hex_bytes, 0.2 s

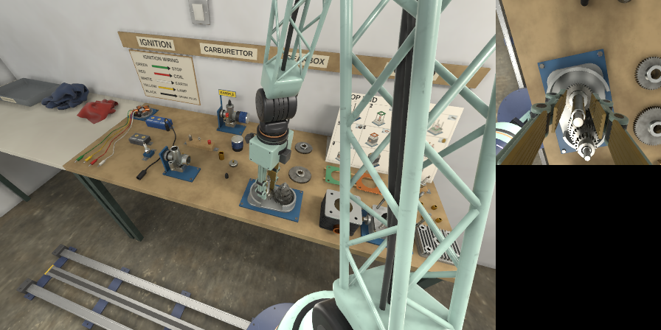R 69 609 481, 0 100 0, 61 0 79, 46. Base. Camera 669, 0 71 70, 100 0 0

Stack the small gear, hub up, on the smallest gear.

8038026C7800800800BC8800800800
